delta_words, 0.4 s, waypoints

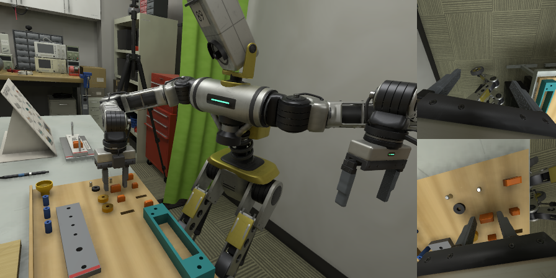R -254 402 696, 0 100 0, 83 0 56, 46. L 353 235 453, 0 100 0, -95 0 -32, 110. Base. Camera 441, 3 30 95, 99 -11 0

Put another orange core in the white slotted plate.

R down 5 tipaway 0 close 1 L right 0 B500500500
